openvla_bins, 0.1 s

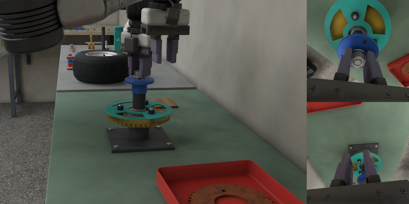R 24 -100 914, -2 96 26, -95 6 -29, 23. L -36 -84 1117, -3 96 27, 80 18 -57, 25. Base. Camera 418, 3 -96 -27

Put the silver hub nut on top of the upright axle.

128 128 128 128 128 128 61 128 128 128 127 168 139 43 128 128 128
